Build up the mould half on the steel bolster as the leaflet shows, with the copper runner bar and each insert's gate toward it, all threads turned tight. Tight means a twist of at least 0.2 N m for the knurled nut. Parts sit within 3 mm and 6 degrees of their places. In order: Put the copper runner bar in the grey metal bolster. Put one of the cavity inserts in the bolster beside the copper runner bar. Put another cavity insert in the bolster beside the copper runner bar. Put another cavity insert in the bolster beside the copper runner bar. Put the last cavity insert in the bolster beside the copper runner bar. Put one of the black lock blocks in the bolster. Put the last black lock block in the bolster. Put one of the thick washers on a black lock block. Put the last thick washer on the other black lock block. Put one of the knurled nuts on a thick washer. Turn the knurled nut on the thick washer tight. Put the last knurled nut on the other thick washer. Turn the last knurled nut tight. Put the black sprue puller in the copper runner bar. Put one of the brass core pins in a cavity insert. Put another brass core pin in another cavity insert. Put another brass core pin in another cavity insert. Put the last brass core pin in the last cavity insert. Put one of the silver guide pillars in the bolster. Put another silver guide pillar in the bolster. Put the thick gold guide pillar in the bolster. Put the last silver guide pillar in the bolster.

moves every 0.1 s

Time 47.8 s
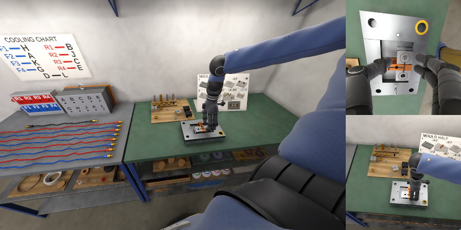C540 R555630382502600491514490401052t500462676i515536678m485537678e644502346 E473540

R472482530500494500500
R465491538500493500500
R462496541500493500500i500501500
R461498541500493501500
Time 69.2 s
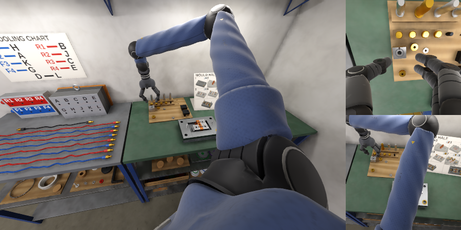C541 R460625441509600501599491509054t500461676i515537678m485538678e547505401 E456540

R496522501500493500500e479491497
R499517499500496500500
R501509498
R500503498501499501500
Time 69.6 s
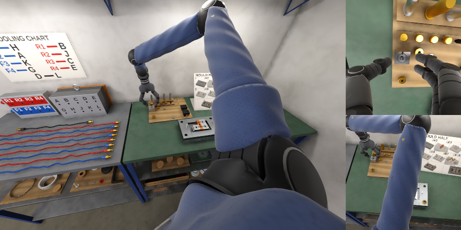C541 R458634442510599501598490518054t500461676i515537678m485538678e541503400 E456540

hold
hold
hold
hold
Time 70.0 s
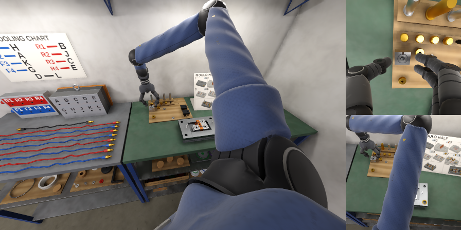C541 R458634442509600502598490519054t500461676i515537678m485538678e542503400 E456540

R500507498
R500515497500500499500
R500517497
R500512498
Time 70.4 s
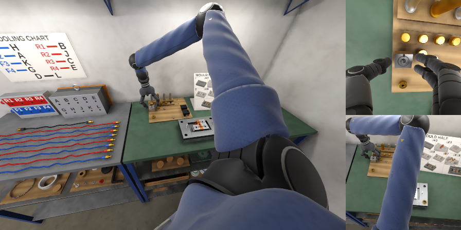C541 R458639442511599502598489519054t500461676i515537678m485538678e540505401 E456540

R501506498
R501501498
hold
Rt500504500i500496500m500496500
Ri500495500m500495500
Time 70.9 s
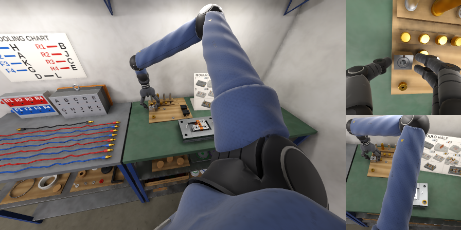C541 R458642442510599502598489519054t500461676i515537678m485538678e540506401 E456540

Rt500505500i500495500m500495500
Rt500505500i500495500m500495500
Rt500504500i500495500m500495500
Rt500504500i500495500m500495500
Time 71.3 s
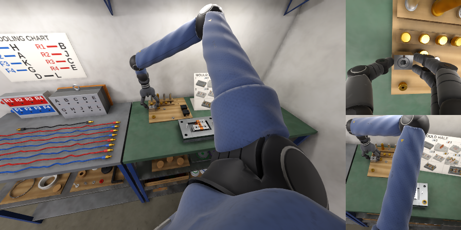C541 R458642442510599502598489519042t500467677i515531678m485531678e540506401 E456540

Rt500501500i500499500m500499500
Rt500511497i500492498m500492498
Rt500522493i500484495m500484495
Rt500530488i500477492m500478492
R500497498t500528489
R500492498t500529489i500477493m500477493
R500486498i500477492
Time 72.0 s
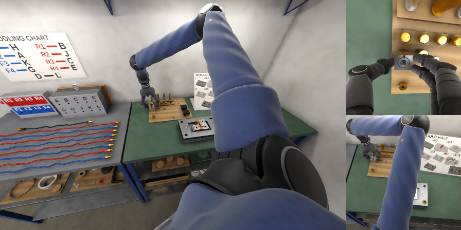C541 R458640441510599502598490519038t500470676i515529678m485529678e540506401 E456540

R499481499
R499480499
R499485499e501501500
Re501505502
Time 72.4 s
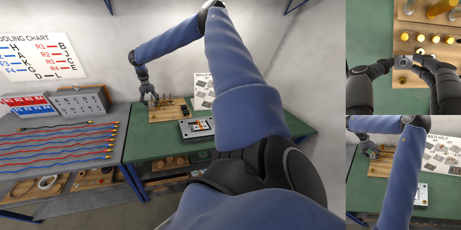C541 R458635442510599502598490519038t500470676i515529678m485529678e541502400 E456540

hold
hold
R505488495500504500500
R512479491500510501500
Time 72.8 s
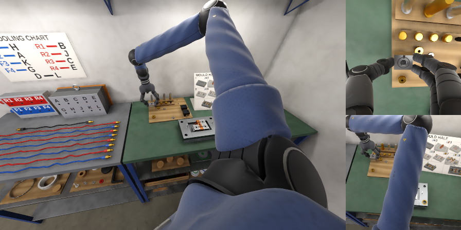C541 R459633441510599501598490515038t500470676i515529678m485529678e543503400 E456540

R524474483501517502500e530488493
R537476476501522501500e540485490
R544479472500525501500e549493491
R546483471499526501500e555504493
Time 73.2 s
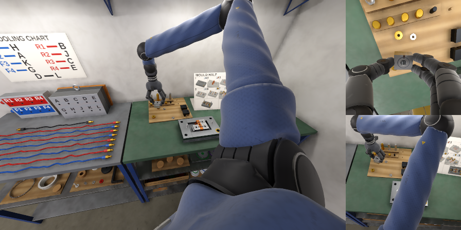C541 R475624431508600500598493482037t500470676i515529678m485529678e561497396 E456540

R546487471499526500500e556511493
R546488470499526500500
R546489469499526500500
R547490469499526500500
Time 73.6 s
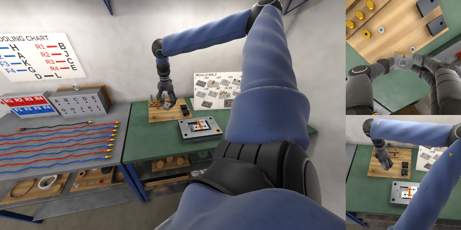C541 R494620419505600497585494447037t500470676i515529678m485529678e586502391 E456540

R547491469499526499500e556528487
R545493471498525499500
R538496476498521499500
R528497481499516499500e530516488
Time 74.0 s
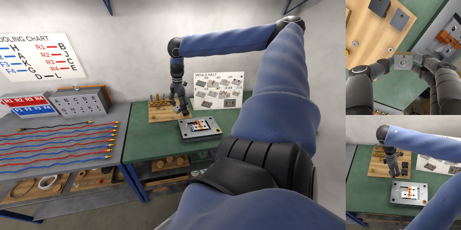C541 R511619408503600495563494422037t500470676i515529678m485529678e609515385 E456540

R523497483499513498500e523504487
R523496484499513498500e521501486
R522497485499512499500e520502486
R520497486499511499500e520503487
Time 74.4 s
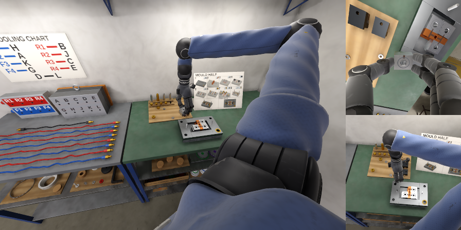C541 R520619402503600493547493412037t500470676i515529678m485529678e619517379 E456540

R519498487499510499500e518502487
R519498488499510499500e518501486
R518499487499510499500e519502486
R518501487499511499500e520505486
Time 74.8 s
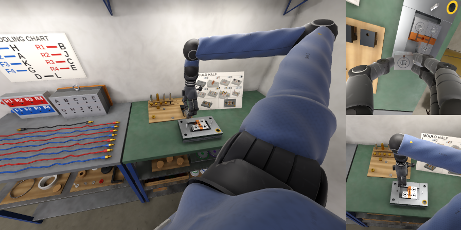C541 R527619398502600492535491407037t500470676i515529678m485529678e627517373 E456540

R518504487499511499500e518504486
R518506487500510499500e516499485
R517506488500510499500e514491483
R511510491499508499500e506484488
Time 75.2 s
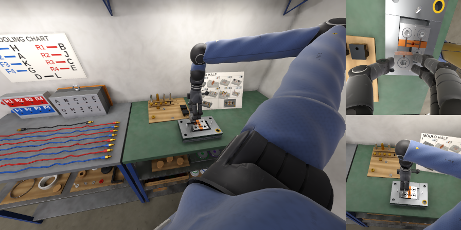C541 R535623393502600491519491402037t500470676i515529678m485529678e633516366 E456540

R506514494499505500500e498483493
R502510497500502500500e497489497
Re501496497
hold
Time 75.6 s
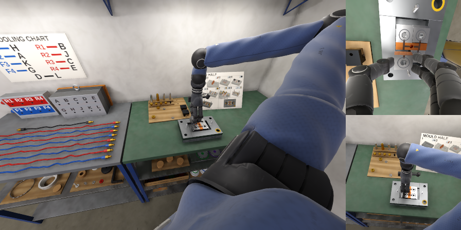C541 R537627392502600490516490402037t500470676i515529678m485529678e633511364 E456540

hold
hold
hold
R499498499
R498498499
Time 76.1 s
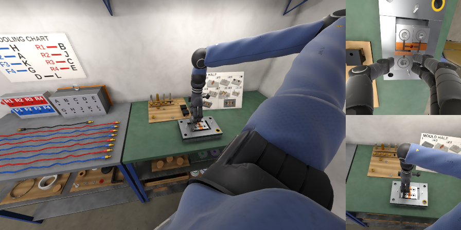C541 R536627392501600490516490402037t500470676i515529678m485529678e633511364 E456540

R499497499
hold
hold
R499497499
R499500499e499500501
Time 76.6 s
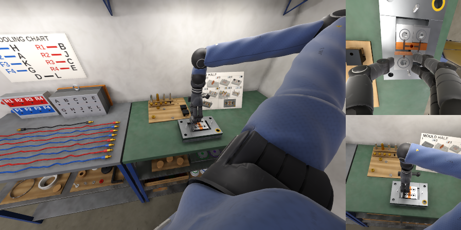C541 R536627392501600490516490402037t500470676i515529678m485529678e632511365 E456540

R500505498e498497500
R501507497e499493498
R502505496e498490497
R501502497e498490497
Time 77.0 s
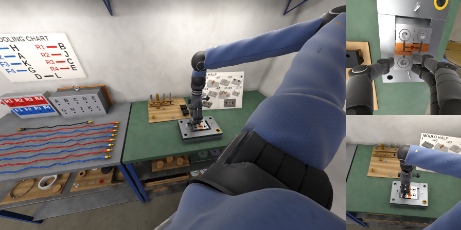C541 R537631392502600490516490402037t500470676i515529678m485529678e631508364 E456540

R501502497e500496498
R500503498e502503500
R500503498e502505501
R500502498e502504501
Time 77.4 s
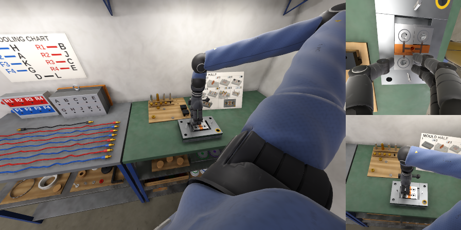C541 R537633392501600490516490402037t500470676i515529678m485529678e631508365 E456540

Re502502500
hold
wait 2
R500498499t500523492i500482495m500481494
Rt500509497i500493498m500493498
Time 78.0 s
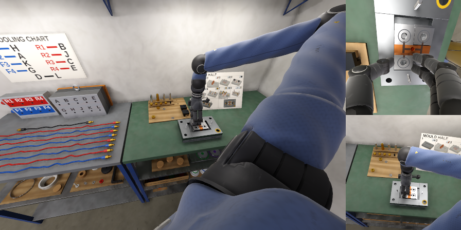C541 R537634391501600490516490402038t500469676i515529678m485529678e631508365 E456540

Rt500499500i500501500m500501500
Rt500498500i500502500m500502500
Rt500497500i500503500m500503500
Rt500496500i500505500m500506500
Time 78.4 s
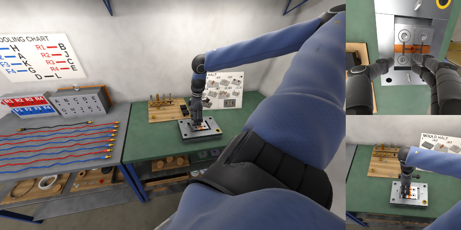C541 R537634392501600490516490402043t500466676i515532678m485532678e631508365 E456540

Rt500496500i500505500
Rt500497500
Rt500498500i500502500
hold
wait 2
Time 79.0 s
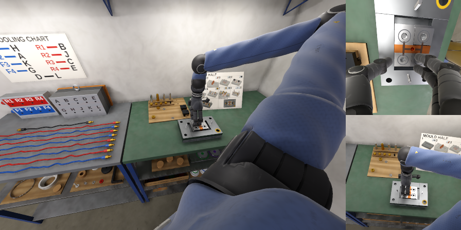C541 R537634392501600490516490402051t500462676i515536678m485536678e631508365 E456540

R499489498
R499479500e496475490
R497476509e489462490
R494480520501500501500e486473497
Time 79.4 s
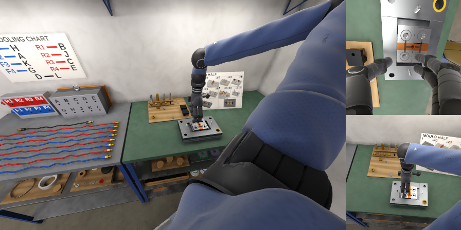C541 R536627393501600491516491402052t500462676i515536678m485536678e627499362 E456540

R490488535502500501500t500504499i500496499m500496499
R488495547503500501500t500502500i500498500m500498500
R487499553503499500500t500506499i500495499m500495499
R486500552503499500500t500499500i500501500m500501500
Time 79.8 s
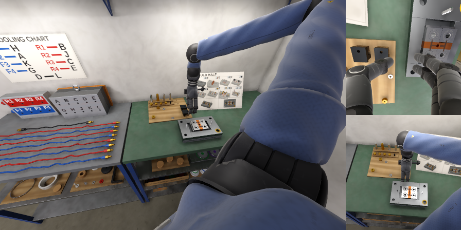C541 R531625415501600493517493402045t500466676i515533677m485533678e619496368 E456540

R487508543504500501500t500499501m500501501
R491517534504500501500i500502501m500502501
R496522520
R498521507
